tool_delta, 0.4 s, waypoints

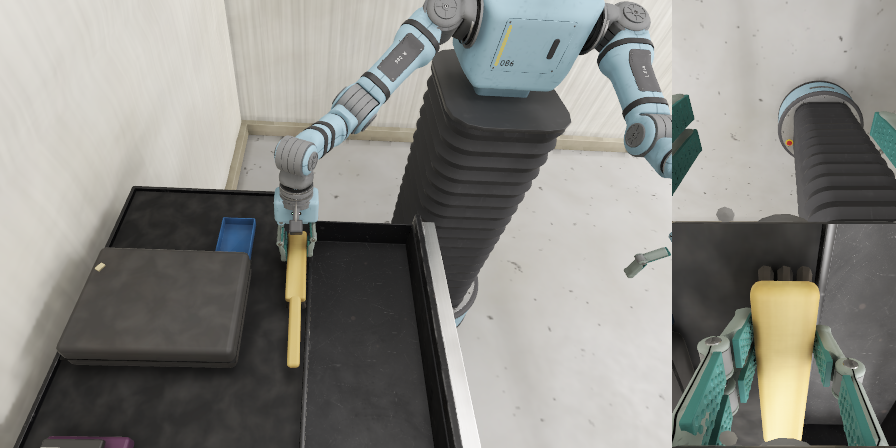R -41 698 514, 0 99 -14, 100 0 4, 41. L 684 640 436, 0 100 0, -100 0 0, 120. Camera 1714, 5 76 64, 100 -6 0

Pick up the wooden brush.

R527477461496500476490 L500500499
